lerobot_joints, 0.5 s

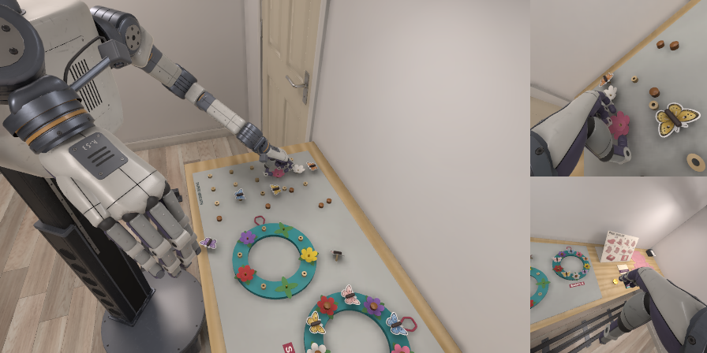R joints 95 58 -67 132 -107 105 -101, 451 -221 505, 0 0 -100, 98 -21 0, 96, tips 15 -12 123, 21 106 124, 4 106 125, -13 107 122, -28 104 102. L joints -8 47 -20 94 5 -52 71, 439 441 19, 0 0 -100, -82 -57 0, 29, tips 16 -16 107, 16 -78 108, 7 -43 74, -10 -41 66, -21 -39 59. Torso joints 889. Base. Camera 649 -390 800, -22 70 -68, 95 30 0
{"right_j1.pos": 94.8, "right_j2.pos": 58.1, "right_j3.pos": -66.6, "right_j4.pos": 132.1, "right_j5.pos": -107.4, "right_j6.pos": 104.6, "right_j7.pos": -100.9, "right_grip.pos": 100, "right_thumb_x.pos": 14.9, "right_thumb_y.pos": -12.0, "right_thumb_z.pos": 123.1, "right_index_x.pos": 21.1, "right_index_y.pos": 105.7, "right_index_z.pos": 124.2, "right_middle_x.pos": 3.9, "right_middle_y.pos": 106.3, "right_middle_z.pos": 125.3, "right_ring_x.pos": -12.5, "right_ring_y.pos": 106.7, "right_ring_z.pos": 121.6, "right_little_x.pos": -28.1, "right_little_y.pos": 104.4, "right_little_z.pos": 102.2, "left_j1.pos": -7.9, "left_j2.pos": 47.3, "left_j3.pos": -20.2, "left_j4.pos": 94.1, "left_j5.pos": 5.1, "left_j6.pos": -52.4, "left_j7.pos": 71.2, "left_grip.pos": 30, "left_thumb_x.pos": 16.2, "left_thumb_y.pos": -16.4, "left_thumb_z.pos": 107.2, "left_index_x.pos": 16.0, "left_index_y.pos": -78.0, "left_index_z.pos": 107.9, "left_middle_x.pos": 6.7, "left_middle_y.pos": -43.3, "left_middle_z.pos": 73.9, "left_ring_x.pos": -9.6, "left_ring_y.pos": -40.6, "left_ring_z.pos": 65.7, "left_little_x.pos": -21.0, "left_little_y.pos": -39.2, "left_little_z.pos": 59.1, "t1.pos": 889.5, "forward.pos": 0.0, "left.pos": 0.0, "turn_left.pos": 0.0}

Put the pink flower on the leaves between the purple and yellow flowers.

{"right_j1.pos": 94.8, "right_j2.pos": 58.1, "right_j3.pos": -66.6, "right_j4.pos": 132.1, "right_j5.pos": -107.4, "right_j6.pos": 104.6, "right_j7.pos": -101.0, "right_grip.pos": 100, "right_thumb_x.pos": 14.9, "right_thumb_y.pos": -12.0, "right_thumb_z.pos": 123.1, "right_index_x.pos": 21.1, "right_index_y.pos": 105.6, "right_index_z.pos": 124.3, "right_middle_x.pos": 3.9, "right_middle_y.pos": 106.3, "right_middle_z.pos": 125.3, "right_ring_x.pos": -12.6, "right_ring_y.pos": 106.7, "right_ring_z.pos": 121.6, "right_little_x.pos": -28.2, "right_little_y.pos": 104.3, "right_little_z.pos": 102.2, "left_j1.pos": -7.9, "left_j2.pos": 47.2, "left_j3.pos": -20.2, "left_j4.pos": 94.0, "left_j5.pos": 4.8, "left_j6.pos": -52.2, "left_j7.pos": 71.3, "left_grip.pos": 22, "left_thumb_x.pos": 16.2, "left_thumb_y.pos": -22.4, "left_thumb_z.pos": 106.2, "left_index_x.pos": 16.0, "left_index_y.pos": -72.4, "left_index_z.pos": 107.9, "left_middle_x.pos": 6.7, "left_middle_y.pos": -43.3, "left_middle_z.pos": 73.4, "left_ring_x.pos": -9.6, "left_ring_y.pos": -40.7, "left_ring_z.pos": 65.3, "left_little_x.pos": -20.8, "left_little_y.pos": -39.2, "left_little_z.pos": 59.2, "t1.pos": 889.5, "forward.pos": 0.0, "left.pos": -0.1, "turn_left.pos": 0.0}
